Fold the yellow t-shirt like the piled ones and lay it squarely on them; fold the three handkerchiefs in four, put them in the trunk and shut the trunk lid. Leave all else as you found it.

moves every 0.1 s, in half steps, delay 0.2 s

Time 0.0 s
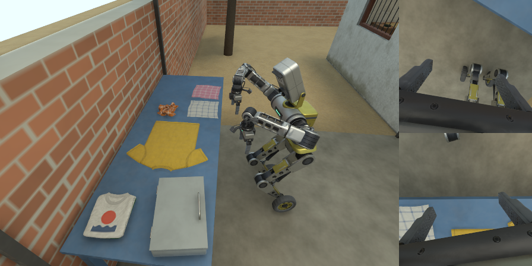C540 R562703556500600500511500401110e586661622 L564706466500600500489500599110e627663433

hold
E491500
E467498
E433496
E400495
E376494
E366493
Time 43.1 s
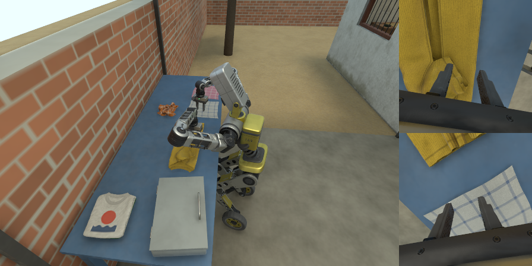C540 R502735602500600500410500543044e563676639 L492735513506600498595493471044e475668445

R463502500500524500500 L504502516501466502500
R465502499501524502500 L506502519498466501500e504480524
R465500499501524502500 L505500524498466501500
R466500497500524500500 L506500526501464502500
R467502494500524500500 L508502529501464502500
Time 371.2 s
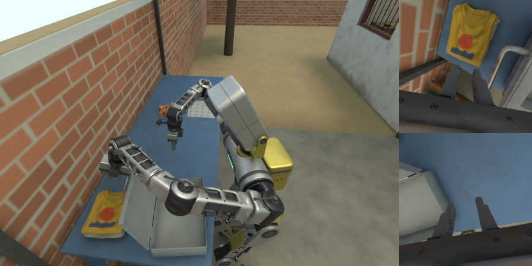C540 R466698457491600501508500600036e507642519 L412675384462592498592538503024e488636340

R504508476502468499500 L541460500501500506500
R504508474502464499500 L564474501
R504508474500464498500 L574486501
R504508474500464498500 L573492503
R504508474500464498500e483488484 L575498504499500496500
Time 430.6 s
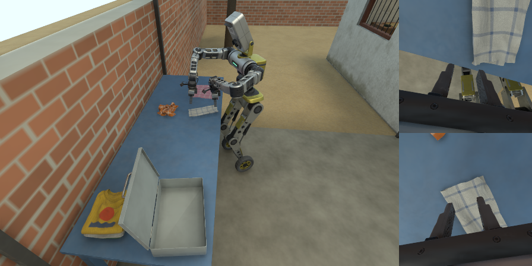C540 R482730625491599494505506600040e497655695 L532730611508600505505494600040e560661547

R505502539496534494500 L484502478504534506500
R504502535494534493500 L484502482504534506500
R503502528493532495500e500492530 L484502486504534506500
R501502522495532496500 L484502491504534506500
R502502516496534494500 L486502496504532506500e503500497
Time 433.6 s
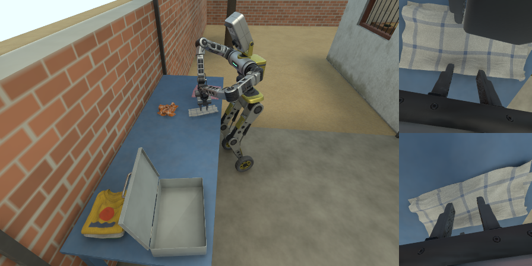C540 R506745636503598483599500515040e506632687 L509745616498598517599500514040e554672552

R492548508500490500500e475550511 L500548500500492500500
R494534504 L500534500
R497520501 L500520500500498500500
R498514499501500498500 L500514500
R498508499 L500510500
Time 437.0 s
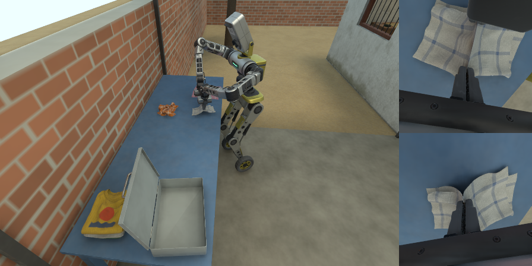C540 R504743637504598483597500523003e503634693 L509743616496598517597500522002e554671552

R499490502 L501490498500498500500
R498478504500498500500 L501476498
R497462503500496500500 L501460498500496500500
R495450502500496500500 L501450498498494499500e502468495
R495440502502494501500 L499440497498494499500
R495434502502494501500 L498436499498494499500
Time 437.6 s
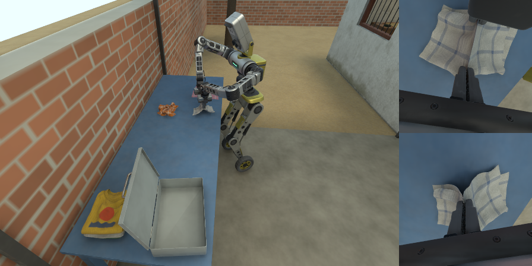C540 R504738637505598482597500524003e503631696 L509738616495598518597500524002e555668551

R492434503502494501500 L498434499500494500500
R489434504500494500500 L496432500500494500500
R487432505501494498500 L493432501498494499500
R484432506503494499500 L491434505498494499500
R482434507502494501500 L487434505498494499500e493462510
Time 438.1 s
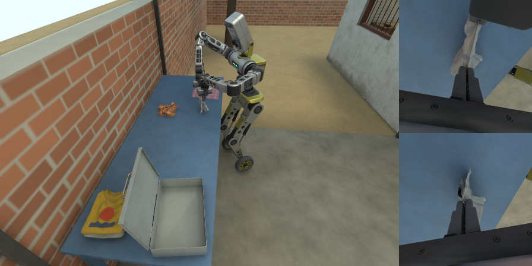C540 R502721637505598483596500529003e505624705 L509721616494598517596501529002e556660550

R479434508500494500500 L484434506498494499500e492460514
R478440510500494500500 L486440507499494497500
R478446510502494501500 L485446509500494500500
R483458508502496501500 L487458505500496500500
R487470505 L492470503
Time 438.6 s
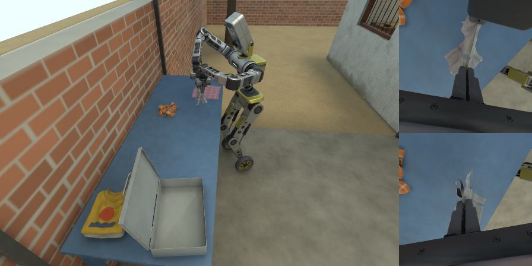C540 R498704639507598483594500534003e508620713 L505703618494598516594500534002e554651553

R491484505500498500500 L495484502498498499500
hold
hold
hold
hold
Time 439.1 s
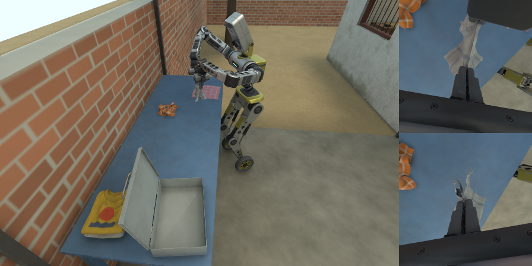C540 R495697640507598483593500537003e509619715 L503696620493598516593500537002e552648555

hold
hold
hold
hold
hold
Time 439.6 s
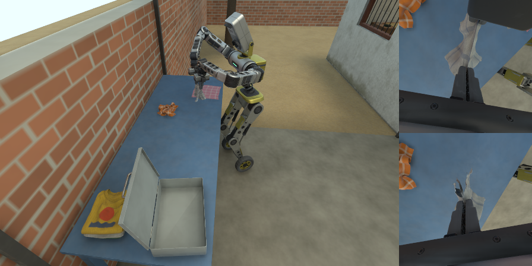C540 R495697640507598483593500537003e509619715 L503696620493598516593500537002e552648555

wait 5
B499500501
B496500508
B491500522
R500500500502500501500 L502500495 B485499538
B479499552
R500500500 B474499562
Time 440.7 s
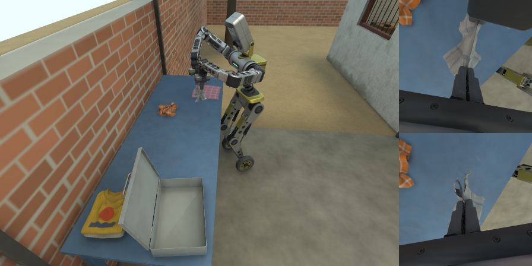C540 R497697638508598483592500540003e509619713 L506697618493598516592500539002e557648555

R500500500 B472499568
B471498570
B472498568
L501502498 B474498563
B478499554
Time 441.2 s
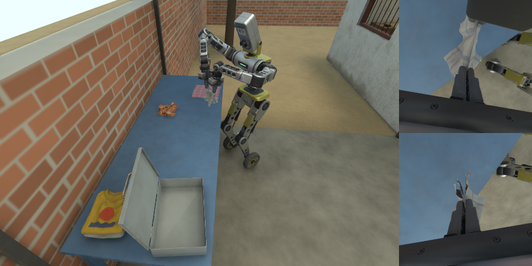C540 R518697620511598486580500560003e512619696 L531696603489598514581500559002e596648553

B483499541
L500502500 B489500526
R496502504 B496500512
L497502500 B500500508
B501500516
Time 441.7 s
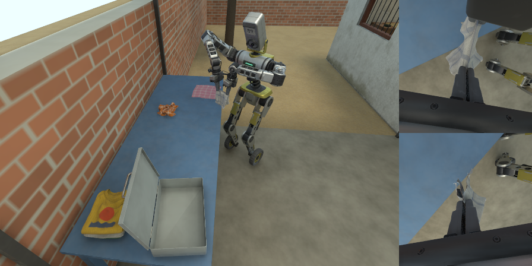C540 R537696611513598488568500573003e518619685 L554696596487598512569500573002e626648559

R497502500 B500500529
L505500496 B500500542
B500500553
L503502498 B500500561
R500500500 B500500568
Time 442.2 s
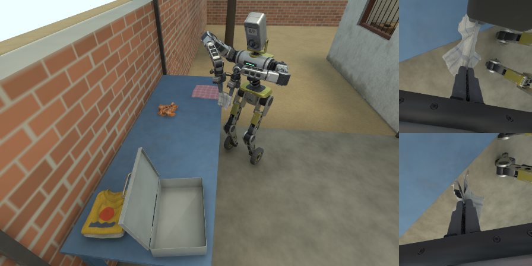C540 R543697604514598489562500579003e517619676 L560696591486598511562500578002e635648560

R500500500 B500500573
B500500577
B500500578
B500500576
B499500572
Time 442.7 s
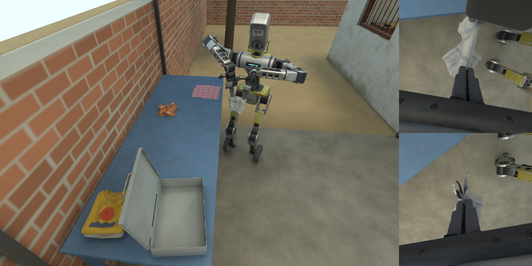C540 R564697587516598493540500592003e521619649 L584697578484598507540500592002e665648568

B500500567
B500500561
B500500552
B500500541
B500500529
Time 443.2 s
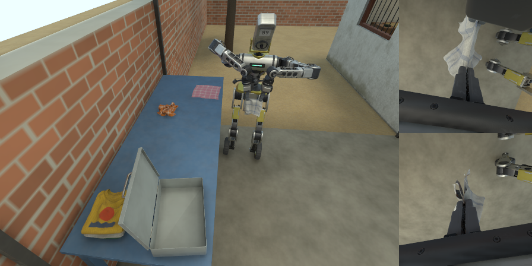C540 R590697575518598498514500599003e532619624 L612697572483598502514500599002e692648583

R496502500 B500500516
R494502500 L500500500
B503500500
B507500499
B512500500
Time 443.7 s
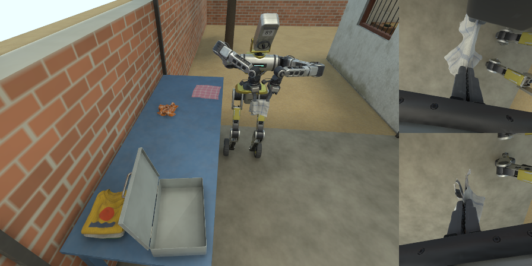C540 R600697573518598500505500600003e537619616 L621696572482598501505500600002e700648590

B516500500
L502502498 B520500500
B524500500
B528500500
B532500499
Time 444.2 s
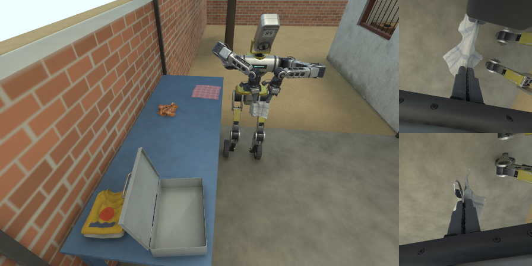C540 R598697566518598499505500600003e536619609 L620696565482598501505500600002e699648583

B536500499
B540500499
B543500499
B547500499
B550500499
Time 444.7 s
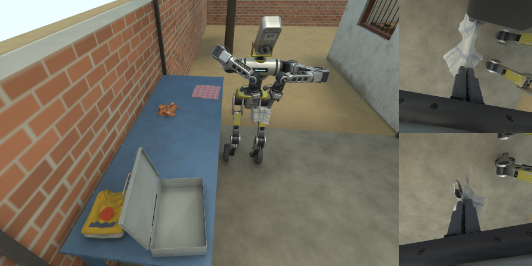C540 R596697548518598499505500600003e534619592 L618696547482598501505500600002e697648565

B553500499
B556500499
B559500499
B561500499
B564500499
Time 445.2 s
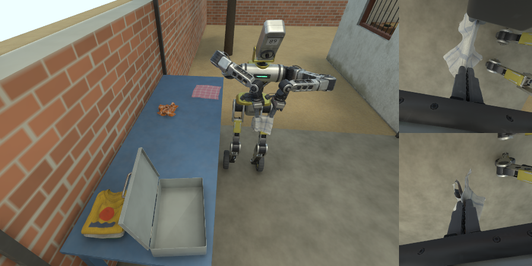C540 R593697521518598499505500600003e531619564 L615696520482598501506500600002e694648537

B566500499
B568500499
B570500499
B572500499
B573500499
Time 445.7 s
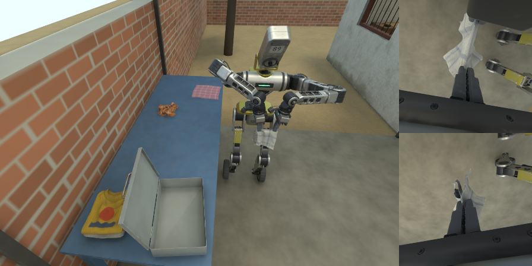C540 R589697486518598499506500600003e527619530 L611696485482598501506500600002e690648502

B574500499
B575500499
B575500499
B576500498
B576500498
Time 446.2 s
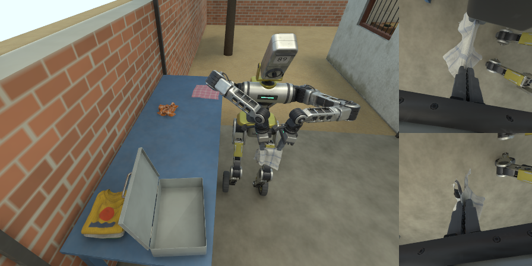C540 R584697447518598499506500600003e522619491 L606696445482598501507500600002e685648462

B576500499
B576500499
R498500500 B575499499
B574499499
B573500499
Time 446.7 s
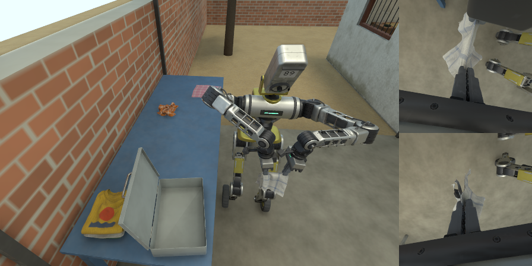C540 R579697406518598499507500600003e517619450 L600696404482598501507500600002e680648421

B572500498
B571500498
B569500499
B567500499
B565500499
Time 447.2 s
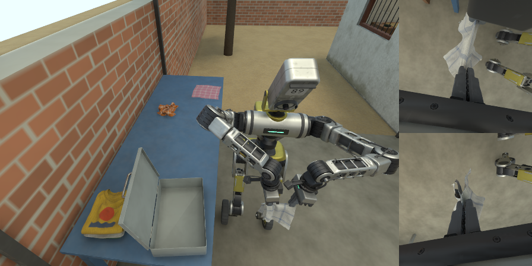C540 R573697366518598499507500600003e511619412 L595696365483598501508500600002e674648381

B562500499
B560500499
B557500499
B554500499
B551500499
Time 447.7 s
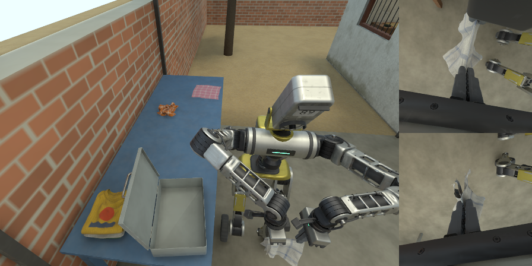C540 R568697332518598499508500600003e507619377 L590696331483598501508500600002e670648346

B548500499
B545500499
B541500499
B537500500
B533500500
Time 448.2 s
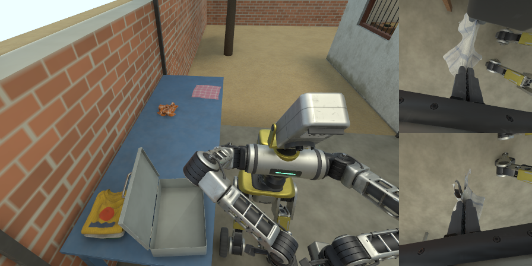C540 R564697305518598499508500600003e503619351 L586696303483598501508500600002e666648319

B530500500
B526500499
B522500499
B517500500
B513500500
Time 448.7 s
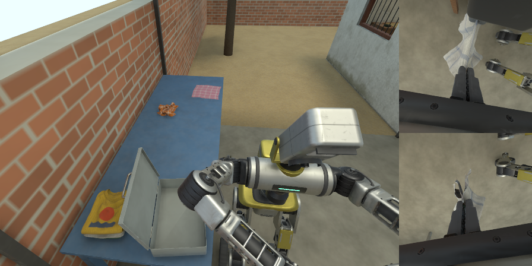C540 R562697288518598499508500600003e501619333 L583697286483598501509500600002e663648302

B509500500
B505500500
B501500498
B500500493
B500500486
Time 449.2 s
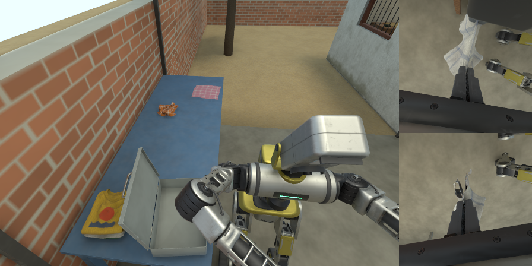C540 R561697281518598499508500600003e500619327 L583697280483598501509500600002e662648295

B500500478
L500502500 B500500470
R496500500 B500500462
B500500455
B500500449
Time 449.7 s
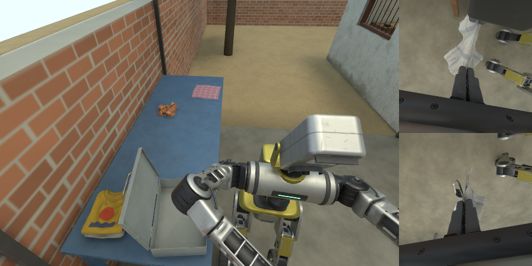C540 R554697283518598498515500599003e496619333 L576696280483598502515500599002e656648291

B500500444
B500500438
R496502501 B500500433
L500502500 B500500428
B500500425
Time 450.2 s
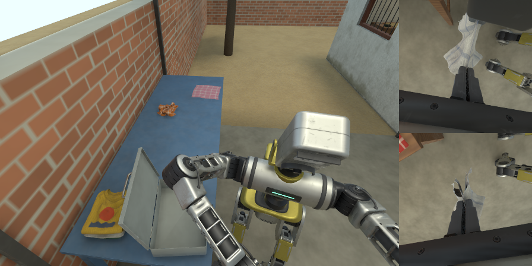C540 R535697292517598494534500594003e488619352 L555696284484598506534500594002e636648279

B500500422
B500500419
B500500417
B500500416
B500500416
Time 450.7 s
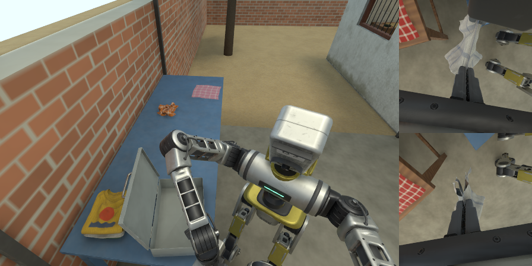C540 R510697310515598490559500581003e482619381 L528697297486598510559500581002e604648269

L501500499 B500500417
B500500418
B500500420
B500500422
B500500426
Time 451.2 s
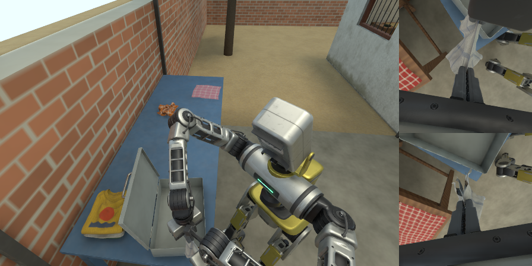C540 R491697337511598486581500559003e486619413 L504697320490598514581500558002e567648269

B500500430
B500500434
B500500439
B500500445
B500500452
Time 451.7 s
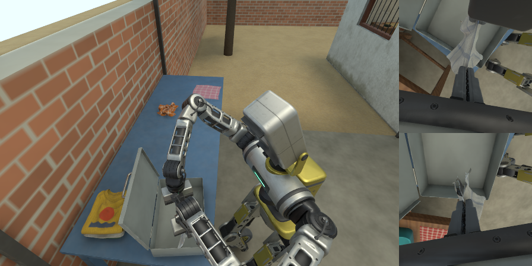C540 R482697365506598483594500534003e498619440 L489696344494598516594500534002e536648278

B500500458
B500500465
R498500500 L501502496 B500500472
B500500480
B500500488
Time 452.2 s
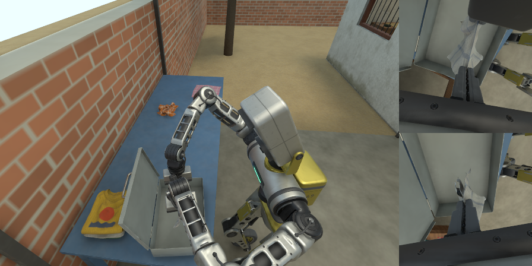C540 R480697384503598482598500517003e509619454 L484696362497598517599500517002e518648289

L499500496500500500500 B500500495
hold
hold
L500502498
hold
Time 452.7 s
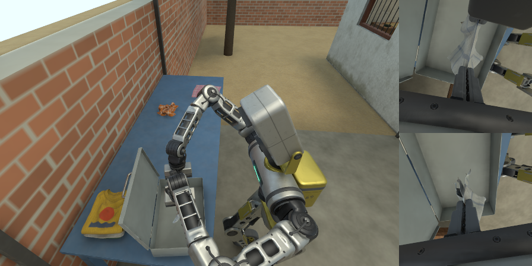C540 R480697388503598482599500513003e512619457 L483696366497598518599500513002e515648291

hold
R500500500500500500500 L500500500500500500500
R504500499 L504500499
R512500498 L513502494
R523500494502502502500 L524502490498502500500
R534500489502504502500 L533502485
R543502487 L541502485498502498500
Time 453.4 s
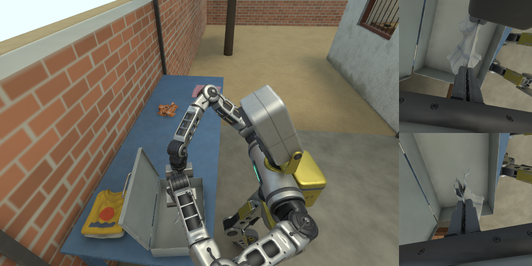C540 R482697387503598482599500513003e512619457 L485697365497598518599500513002e515648290

R547504486500504498500 L545504483500504498500
R551506486 L550506482500504500500
R553508487500504500500 L551508484500504500500
R553508488 L551508484
R552508490502504500500 L549508486498504498500e517496481
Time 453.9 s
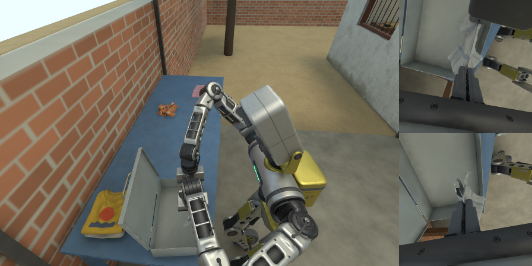C540 R494698383502598482599500510003e515614455 L496698361498598518599500510002e519649284

R552508490 L549510488
R554510491500504500500 L551510488498504500500
R556512491500504500500 L553512488500504500500
R558514491500504498500e523472469 L557514489500504500500
R556518491500504498500e529468460 L555518489498504500500
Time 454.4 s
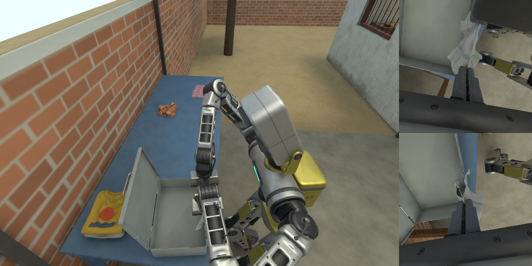C540 R508700380501598482600501507003e519609451 L509700358498598518600500507002e524649279

R552520492e536468453 L550520490498504498500
R543526497502502500500e535472449 L542526493
R531534499502502500500e525482447 L531534495500502500500
R520542501e515492448 L521542497
R514550502e507500444 L514550500
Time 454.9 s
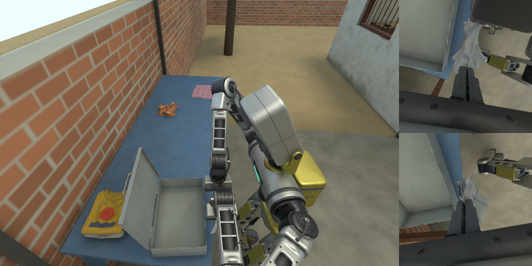C540 R521705378500598483600500505003e527602440 L522705356499598518600500504002e527651275

R502552502e501506443 L502552500
R486550502e492514450 L486550498
R469544501e480520464 L470544497
R459536501e471524479 L460536497
R455530501e467526492 L454528498
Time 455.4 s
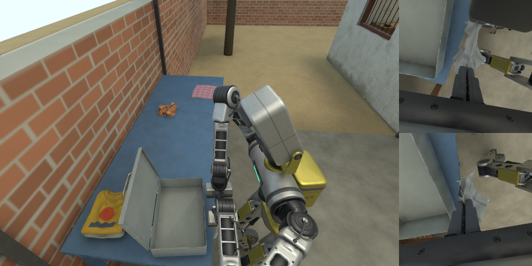C540 R521718378501598483600500504003e528602426 L522718356499598518600500504002e526657275

R451524500e467528503 L452524498
R449520500 L450520498
R447518499 L448518497
R449520500500500500500 L450522498
R451524500500500498500 L452526496500500498500
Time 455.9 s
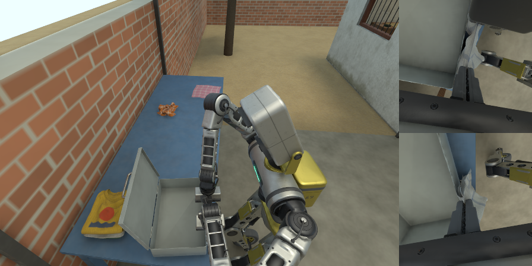C540 R509725377501599483600500504003e519610425 L510725356499598518600500504002e525661276

R452526498501500496500 L452528496499502496500
R453528500501500494500 L454530498499502494500
R455532501501500494500 L456532499499502494500
R457534501501500494500 L458534497501502494500e485510520
R462536500501498494500 L460536497501500494500
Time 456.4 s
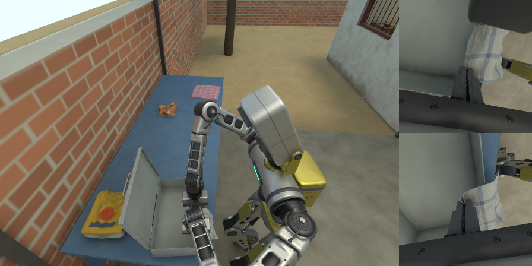C540 R496732377505598483600496505003e509620429 L497732355503598517600496503002e522665279

R464538500501498496500 L462538498499500494500
R464540500501500496500 L464542498499502494500
R464540500501500494500 L464542498501502496500
R462540498499500494500e476562512 L464540498501502496500
R462540498499498494500e477568516 L462540498499502494500
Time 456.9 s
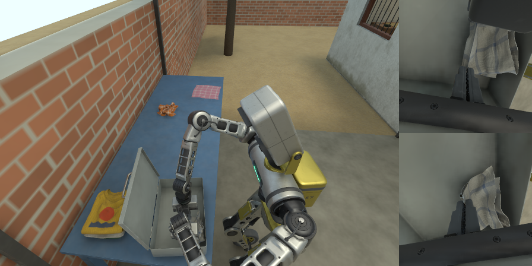C540 R486742377510598483599491506003e501633430 L487742355509598518599490502002e518669284

R462534500501498494500e481566515 L462536498499500494500
R462524500e486558512 L462524498
R465514500e492542513 L466514498
R473508502e495528505 L472508497
R482504501e497518504 L482504499
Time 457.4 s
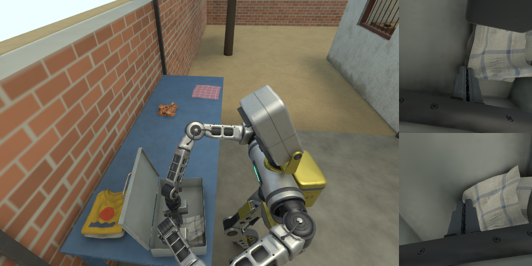C540 R476750376515597484599486507003e496650434 L477750354513597518599486502002e514675291

hold
L498502498
L500502498
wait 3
R498500500500502502529 L496500497500500502530
R494498501499502504500e499500504 L494500499
